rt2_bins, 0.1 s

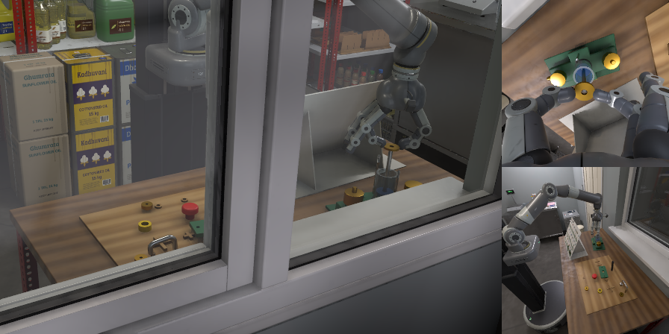R 735 176 1005, -2 -3 -100, -56 -83 3, 29, tips 0 -29 158, 30 101 173, 0 23 160, -30 100 173. Base. Camera 1800 -945 1641, -75 51 -43, 54 84 6

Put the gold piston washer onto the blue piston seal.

0 128 128 127 128 128 128 232 128 128 128 128 128 128 128 128 128 128 128 128 128 128 128
